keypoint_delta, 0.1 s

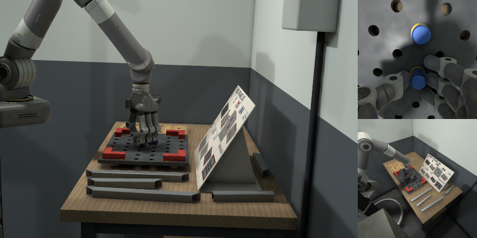R -124 435 1693, 1 100 -1, 70 -2 -71, 20, tips 0 -22 176, 30 18 178, 0 22 179, -30 19 178. Base. Camera 483, 1 21 98, 100 -4 0

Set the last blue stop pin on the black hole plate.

R499499500497500504504500498t500499500i500500500m500501500r500501500 B500500500
